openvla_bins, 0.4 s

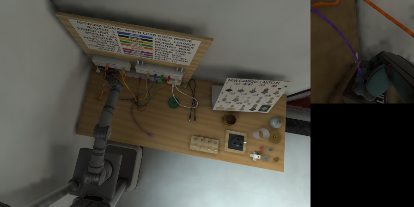R -332 -215 1346, 11 -50 86, -98 -17 2, 2, tips 17 28 91, 16 48 92, 5 38 53. Base. Camera 1356, 1 -19 -98

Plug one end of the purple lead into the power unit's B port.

130 124 129 128 128 128 0 128 128 128 128 128 128 128 128 128 128 128 128
